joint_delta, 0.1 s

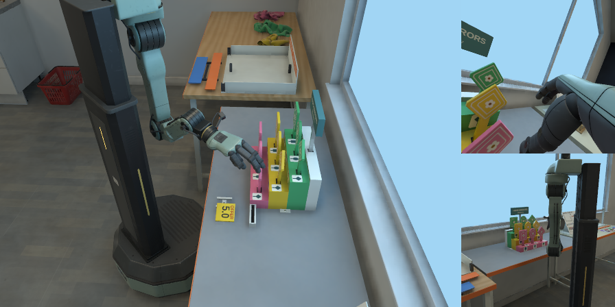R joints 96 -3 133 17 -58 5, 113 -533 219, 28 -57 -77, -13 -82 56, 95, tips 20 -1 149, 31 113 150, 8 113 150, -13 48 79. Torso joints 587. Base. Camera -528 -1167 994, 51 59 -63, 75 -66 -1

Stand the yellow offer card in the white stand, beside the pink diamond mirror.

R480514501400426576499t500500500i500500500m500500500r500500500 B500500500
